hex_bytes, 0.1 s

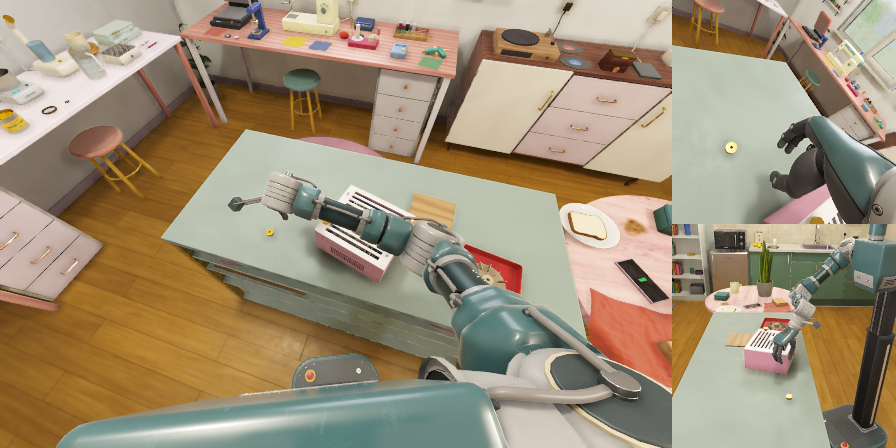R -155 584 413, -1 100 0, -27 0 96, 35, tips 15 22 124, 24 72 125, 6 72 125, -10 41 66, -21 39 59. Base. Head -5 58. Camera 739, 0 85 53, 100 0 0

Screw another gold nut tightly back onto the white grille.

8818428427F77FF6C2A25800800800800800800800800800800800800800800800800800800800800
